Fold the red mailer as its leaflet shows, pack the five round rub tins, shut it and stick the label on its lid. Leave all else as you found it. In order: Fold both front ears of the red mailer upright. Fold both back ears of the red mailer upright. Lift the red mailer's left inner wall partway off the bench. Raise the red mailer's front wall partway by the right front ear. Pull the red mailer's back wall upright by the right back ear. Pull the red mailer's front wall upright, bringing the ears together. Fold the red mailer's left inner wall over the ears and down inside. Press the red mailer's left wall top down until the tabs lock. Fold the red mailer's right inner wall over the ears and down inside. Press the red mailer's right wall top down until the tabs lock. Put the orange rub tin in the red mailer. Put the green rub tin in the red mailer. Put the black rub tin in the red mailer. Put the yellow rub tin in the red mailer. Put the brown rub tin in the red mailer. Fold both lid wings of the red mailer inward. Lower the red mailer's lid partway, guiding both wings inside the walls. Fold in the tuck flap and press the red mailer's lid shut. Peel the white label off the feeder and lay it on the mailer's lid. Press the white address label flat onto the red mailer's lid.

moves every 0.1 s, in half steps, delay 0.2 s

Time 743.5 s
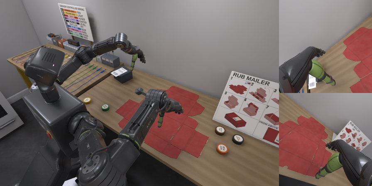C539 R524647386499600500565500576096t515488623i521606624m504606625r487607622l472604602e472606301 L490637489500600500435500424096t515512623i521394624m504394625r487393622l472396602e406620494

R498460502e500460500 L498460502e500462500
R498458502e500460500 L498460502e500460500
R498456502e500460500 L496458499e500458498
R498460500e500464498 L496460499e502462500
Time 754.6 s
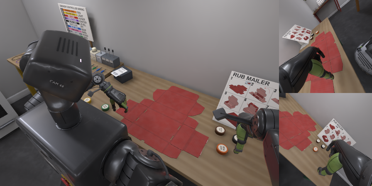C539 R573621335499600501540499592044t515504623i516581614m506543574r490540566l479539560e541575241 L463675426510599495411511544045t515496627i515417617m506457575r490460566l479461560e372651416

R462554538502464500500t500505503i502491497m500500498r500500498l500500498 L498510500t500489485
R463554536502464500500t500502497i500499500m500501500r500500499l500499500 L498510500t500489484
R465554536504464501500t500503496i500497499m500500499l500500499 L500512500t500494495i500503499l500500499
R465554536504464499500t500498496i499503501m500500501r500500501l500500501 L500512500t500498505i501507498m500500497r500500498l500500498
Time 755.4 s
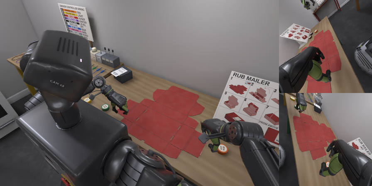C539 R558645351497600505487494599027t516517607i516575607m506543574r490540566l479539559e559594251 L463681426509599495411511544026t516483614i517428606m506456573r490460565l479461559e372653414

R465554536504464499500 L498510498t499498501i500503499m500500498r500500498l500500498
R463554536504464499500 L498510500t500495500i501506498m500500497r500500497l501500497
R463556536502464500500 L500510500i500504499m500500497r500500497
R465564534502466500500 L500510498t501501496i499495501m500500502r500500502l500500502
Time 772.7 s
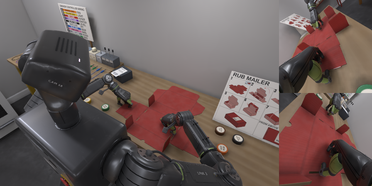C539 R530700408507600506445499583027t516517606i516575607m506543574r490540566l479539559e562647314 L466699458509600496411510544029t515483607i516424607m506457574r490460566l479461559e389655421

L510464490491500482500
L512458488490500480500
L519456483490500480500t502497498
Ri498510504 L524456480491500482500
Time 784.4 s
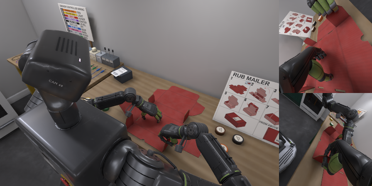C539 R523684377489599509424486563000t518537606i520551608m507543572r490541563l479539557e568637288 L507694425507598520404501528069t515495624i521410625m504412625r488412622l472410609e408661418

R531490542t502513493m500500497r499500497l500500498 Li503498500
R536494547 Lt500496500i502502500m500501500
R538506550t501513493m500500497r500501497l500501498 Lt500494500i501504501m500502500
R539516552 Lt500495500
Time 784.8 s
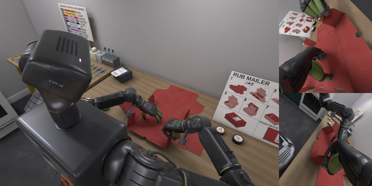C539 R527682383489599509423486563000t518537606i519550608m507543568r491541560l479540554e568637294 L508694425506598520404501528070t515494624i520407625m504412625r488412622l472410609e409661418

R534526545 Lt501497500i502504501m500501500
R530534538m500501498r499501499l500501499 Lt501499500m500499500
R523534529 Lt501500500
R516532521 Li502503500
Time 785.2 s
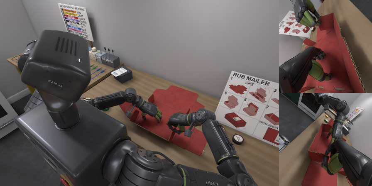C539 R535683394489599509423486563000t519537606i519551608m507543565r490541557l479541552e567640303 L507694425506598520404500528067t514492624i519407625m504414625r488412622l472410609e409661418

R508522512 Lt501500500
R504514503 Lt501501500
R500508498
hold
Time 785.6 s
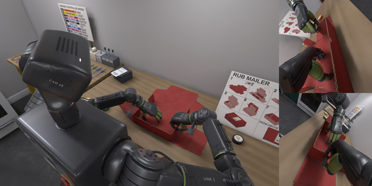C539 R539688399489599509424486563000t518537606i519551608m507544563r490542556l478542551e566642307 L508694425506598520404500528068t514493624i519407625m504413625r488412622l472410609e409661418

hold
Rt500508496i502492494r500501500
Rt500502499i500498499r500501500
R498504498t500498500i500501500r500499500
Rt500496501i499503501r500499500
Rt500493500i499509500m500500501r500499501l500500501
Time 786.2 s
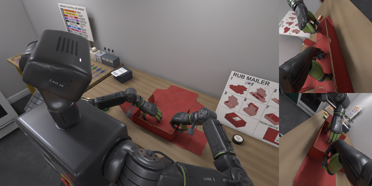C539 R539688399489599510424486563000t518537606i519551608m507544563r490543556l478542551e566642307 L508694425506598520404500528068t514493624i519407624m504413625r488412622l472410609e409661418

Rt499490501i498514499m500500504r500500503
Rt500495500i499510499m500500506r500499503l501498505
Rt499500500m500500506r500499507l500499503
Rt500502500m499500506l501498504
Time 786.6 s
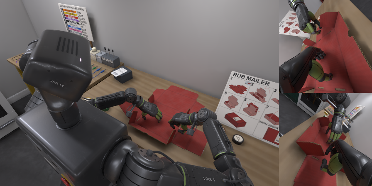C539 R539689399489599509424486563011t518528607i518563608m507544566r490541558l478541552e566642307 L508694425506598520404500528068t515493624i519407624m504413625r488412622l472410609e409661418

Rm499499505r500500504l501498503
Rr500500502l501499503
R500496500m500500502
R502490502r500500501
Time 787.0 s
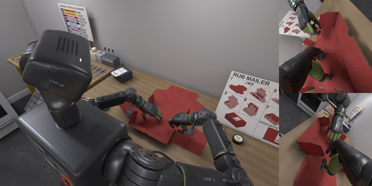C539 R539689399489599509424486563011t518529607i518565608m506544572r490540564l479539557e566642307 L508694425506598520404500528068t515493624i519407624m504413625r488412622l472410609e409661418

R508468512l500500501
R514448521
R518440526e511472527
R521444530
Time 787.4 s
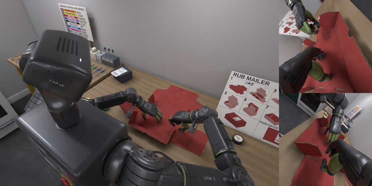C539 R540684400489599509424486563010t518529607i518565608m506544574r490540566l479539559e566641308 L508694425506598520404500528068t515493624i519407624m504413625r488412622l472410609e409661418

R529452540503500496500
R537464552507500495500
R544482561509502494500
R546494568510502492500
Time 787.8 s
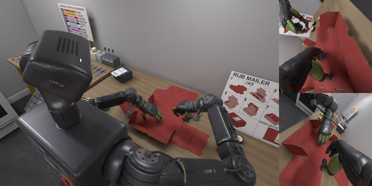C539 R545674407490599510423486563010t518529607i518565608m506544574r490540566l478539559e568636315 L508694425506598520404500528068t515493624i519407624m504413625r488412622l472410609e409661418

R546500568510502490500
R545506563510502492500
R536526547507502493500
R523536531505502495500
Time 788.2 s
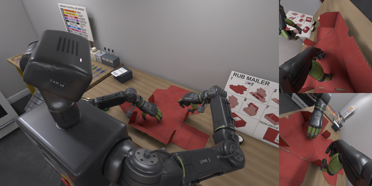C539 R556672423496598518423486563010t518529607i518565608m506544574r490540566l478539559e565634327 L508694425506598520404500528068t515493624i519407624m504413625r488412622l472410609e409661418

R510526514
R501506504503500496500
hold
hold
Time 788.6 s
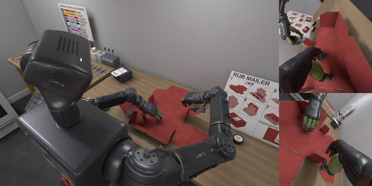C539 R561678429499598520423486563010t518529607i518565608m506544574r490540566l478539559e561634335 L508694425506598520404500528069t515493624i519407624m504413625r488412622l472410609e409661418

hold
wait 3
R500512502500498500500
R501526506
R502532509500496500500
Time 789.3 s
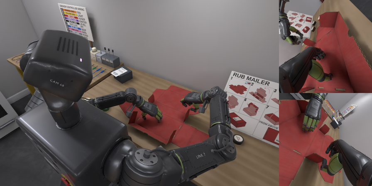C539 R561678429500598521423486563010t518529607i518565608m506544574r490540566l478539559e561634334 L508694425506598520404500528068t515493624i519407624m504413625r488412622l472410609e409661418

R503528507500496500500
R501518504
hold
hold
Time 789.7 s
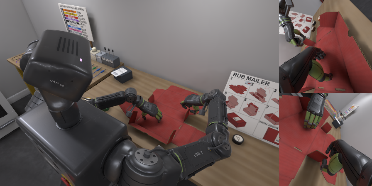C539 R561683430499598521422486561010t518529607i518565608m506544574r490540566l478539559e559636338 L508694425506598520404500528068t515493624i519407624m504413625r488412622l472410609e409661418

hold
Rt500505500i500495500
hold
Ri501495500
Ri501495500
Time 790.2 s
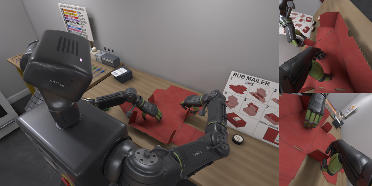C539 R561685430499598521422486560009t518530607i518564608m506544574r490540566l479539559e558636338 L508694425506598520404500528068t515493624i519407624m504413625r488412622l472410609e409661418

Rt500501500i501495500
Rt500502500i500495500
R498498500t500503500i500495500
Rt500503500i500495500
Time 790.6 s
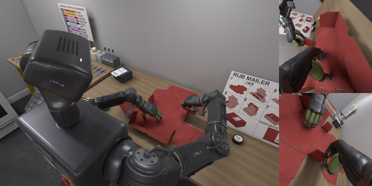C539 R561685430499598521422486561002t518534607i519558608m506544574r490540566l478539559e558636338 L508694425506598520404500528068t515493624i519407624m504413625r488412622l472410609e409661418

Rt500503500
Rt500500499i500499500
Rt500503497i501496497m500500499r500500499l500501499
Rt501507495i502491494m500500497r500500497l501501498
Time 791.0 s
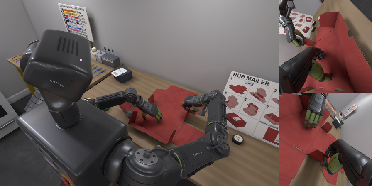C539 R561685430499598521422486561000t518537607i519553609m506544574r490540566l478539559e558636338 L508694425506598520404500528068t515493624i519407624m504413625r488412622l472410609e409661418

Rt502511493i503489492m500500497l501501497
Rm500500497r500500497
Rt502512494i503488493m500500497r500500497l500500498
Rm500500497r500500497l500500498
R498496498m500500497r500500497l500501498
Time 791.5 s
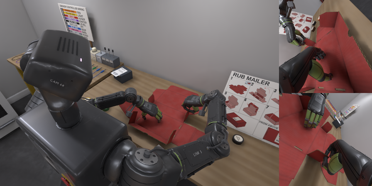C539 R561685430499598521422486561000t518538606i519552608m506544570r490540562l479540556e558636338 L508694425506598520404500528068t515493624i519407624m504413625r488412622l472410609e409661418

R497492493502500498500m500500497r500501497l500501498
R492486488
R487484481505500497500i503489492m500500497r500501498l500501498e519500463
R482484474507500495500
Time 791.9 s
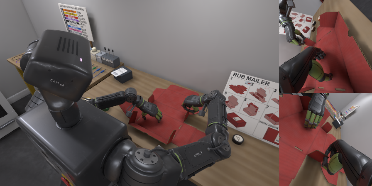C539 R561684430499598522422486560000t518538606i519551608m506544566r490541559l478541553e559636337 L508694425506598520404500528068t515493624i519407624m504413625r488412622l472410609e409661418

R476486465507502493500
R469490458507502493500i503488491m500501498r500501499l500500499
R464494453509502494500 Li501502501
R461502448509500494500
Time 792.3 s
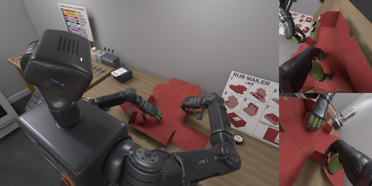C539 R557682424504596527422486561000t517538606i519551609m506544564r490541557l478542552e563638327 L508694424506598520404501528069t514493624i520407625m504413625r488412622l472410609e409661418

R461514448510500492500r499501499
R464526453510500492500
R469534458509502494500
R476538465507502495500
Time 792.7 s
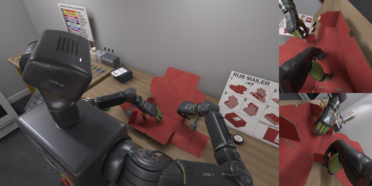C539 R551681416509594534422486560000t516538606i519551609m506545562r490542556l478542551e566640313 L508694424507598520404501529068t514493624i520407625m504413625r488412622l472410609e408661418

R482536474505500495500
R490530486
R497520493
R505506507496500501500
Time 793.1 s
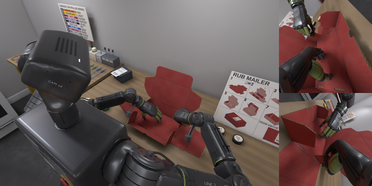C539 R546686408514591540422485560000t517538606i519552608m506545562r489543556l478542551e566643302 L508694424507598520404501528068t514493624i520407625m504413625r488412622l472410609e409661418

R516490523493500505500
R526478537489498506500
R532478545486498508500
R529484542488498508500
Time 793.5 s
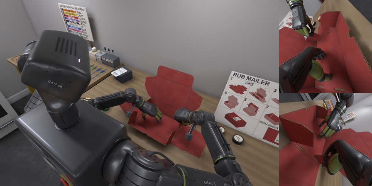C539 R547684410512592538422485560000t517538606i519551608m506545562r489543556l478542551e566643304 L508694424507598520404501528068t514493624i520407625m504413625r488412622l472410609e409661418

R524490535493498507500
R514494523495498503500
R506496511498500502500
hold
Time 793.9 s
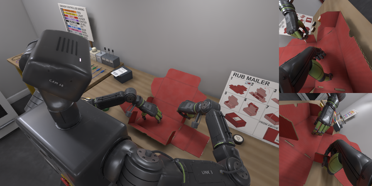C539 R553681418507595531421486560000t518538606i519551608m506545562r489543556l478542551e565640315 L508694424507598520404501529069t515493624i520407625m504413625r488412622l472410609e409661418

hold
R500496502t502509496i502491494
Rt501503498i501497498
Rt500499500i500501500
Rt499497500i499503500
Rt500494501i499505500
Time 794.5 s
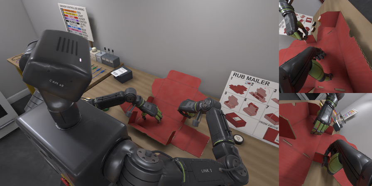C539 R553681418506595530421486560000t518537606i519551608m506545562r489543556l478542551e565640317 L508694424507598520404501529069t515493624i520407625m504413625r488412622l472410609e409661418

Rt500490501i499513500m500499505r500499502l501498502
Rt500494500i499511500m500499506r500498506l501497503
Rt500499499i499506499m500501507r500499504l501499505
Rt500501499m500500506r500500503l500500503
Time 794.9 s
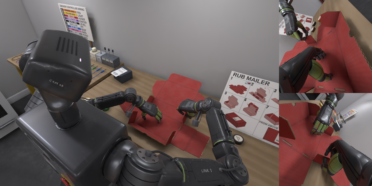C539 R553681418506595531421486560006t518531607i518558608m506544564r489542557l478541552e565640317 L508694424507598520404501529069t515493624i520407625m504413625r488412622l472410609e409661418

R500498500m500499505r500500502l500500502
Rl500500502
R500496500m500500502r500500502
R500492500r500500502l501500502
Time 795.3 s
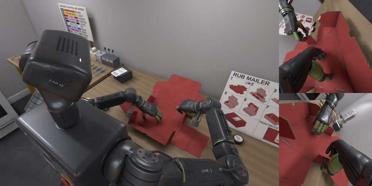C539 R553681418506595530421486560010t518529606i518564607m506543572r490541562l478539556e565640317 L508694424507598520404501529069t515493624i520407625m504413625r488412622l472410609e409661418

R498470502499502504500r500500502e510482500
R498450502497504507500r500500502l501500502e511476504
R498450502493506517500e506482509
R496462501489510528500r500499501
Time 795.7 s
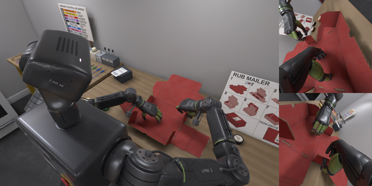C539 R553678418506595530422485561010t518529606i518565607m506543574r490541564l479539558e566638317 L508694424507598520404501529069t515493624i520407625m504413625r488412622l472410609e409661418

R496474501488512532500
R495480503488512532500
R493486503486512532500
R496488501486512534500
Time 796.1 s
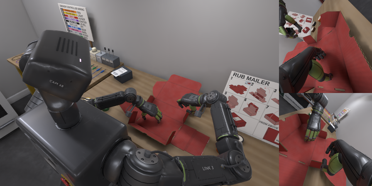C539 R552670418490597524430477567010t518529606i518565607m506543574r490540566l479539560e567636320 L508694424507598520404501529069t515493624i520407625m504413625r488412622l472410609e409662418

R496488501488512532500
R496490501488512532500
R496490501488512532500
R496492501486512532500
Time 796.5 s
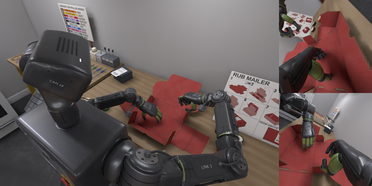C539 R550667418469594516443468575010t518529606i518565607m506543574r490540566l479539560e566637322 L508694424507598520404501529069t515493624i520407625m504413625r488412622l472410609e409662418

R494492501486512532500
R494490501488512532500
R496492501488514532500
R496492501488514532500
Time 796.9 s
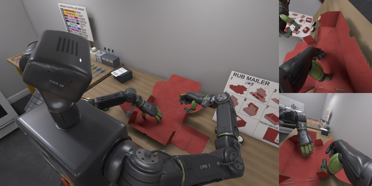C539 R548665418448585511458464583010t518529606i518565607m506543574r490540566l479539560e564638324 L508694424507598520404501529069t515493624i520407625m504413625r488412622l472410609e409662418

R494492501488512532500
R494492501488512532500e499506496
R494492501486512532500
R494492499486512532500
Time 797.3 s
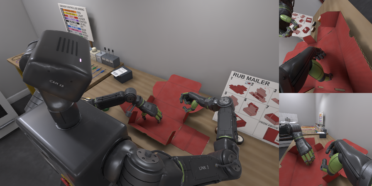C539 R547662418430571509475464590010t518529606i518565607m506543574r490540566l479539560e563641324 L508694424507598520404501529069t515493624i520407625m504413625r488412622l472410609e409662418

R492492499488512532500
R492492499488512532500
R494492501488512532500
R494494501488512530500
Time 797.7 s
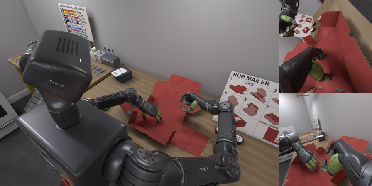C539 R545660418416553510492469595010t518529606i518565607m506543574r490540566l479539560e562643322 L508694424507598520404501529069t515493624i520407625m504413625r488412622l472410609e409662418

R494496499492508519500
hold
hold
hold
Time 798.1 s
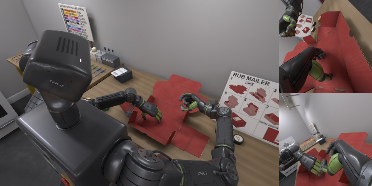C539 R544658418408536513505477597010t518529606i518565607m506543574r490540566l479539560e561646319 L508694424507598520404501529069t515493624i520407625m504413625r488412622l472410609e409662418

Rt504502501i500503503m500500501
Rt524514502i498522509m499500514r500499505l500500501
Rt542532495i501550506m497529546r499509535l500500514
Rt541547482i506564492m497582543r494551553l492520539
Rt520553470i508551481m499600511r493595529l483562537
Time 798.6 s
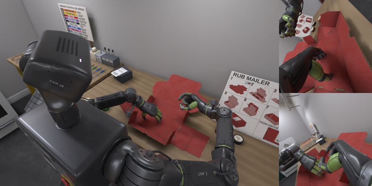C539 R544658418408536513505477597009t534537609i516580615m506543585r490539571l479539561e561647319 L508694424507598520404501529069t515493624i520407625m504413625r488412622l472410609e409662418

Rt497544471i508523486m501572484r495586498l479576511
Rt489527481i505509492m501529483l488556487
Rt490511493i503504495m501509492r500513490l497525484
Rt494503500m500506494r499508492l501509491
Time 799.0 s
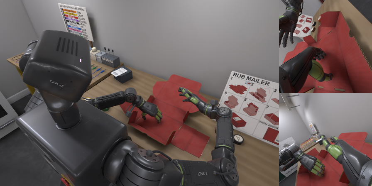C539 R544658418408536513505477597030t564597577i525639601m504645610r483633609l460607598e561646319 L508694424507598520404501529069t515493624i520407625m504413625r488412622l472410609e409662418

R502516502t497500502r499507493l501504496
R507546507500502500500l501502498
R510568510t499501500m500501499
R510576510500504500500t500501499i500500501
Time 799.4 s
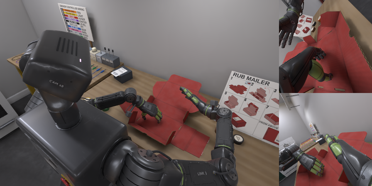C539 R544661419408536514505477597030t556603575i527643597m504653603r482644598l460622586e560647320 L508694424507598520404501529069t515493624i520407625m504413625r488412622l472410609e409662418

R504566503
R492548488t501500500
R484524477
R479506472e507510452
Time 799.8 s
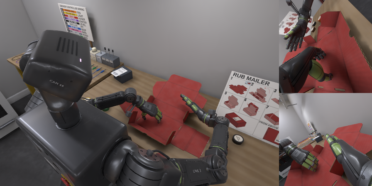C539 R546675420408535516508476597030t556604574i527643597m504654602r482645597l460623585e556651325 L508694424507598520404501529069t515493624i520407625m504413625r488412622l472410609e409662418

R477494469500500498500t499501500i500500499
R476490465503496493500
R473494460507490485500t500500499l500501499
R473502458510484479500t499500500i500501500
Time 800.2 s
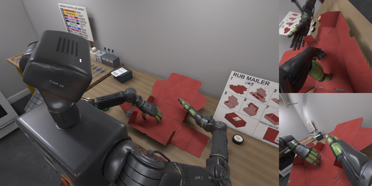C539 R541677414408537516507476597030t556604574i527643597m504654602r482645597l460623585e556653317 L508694424507598520404501529069t515493624i520407625m504413625r488412622l472410609e409662418

R475510457513480476500
R480518456517478475500
R482524454519474475500l500498501
R485532450519472475500
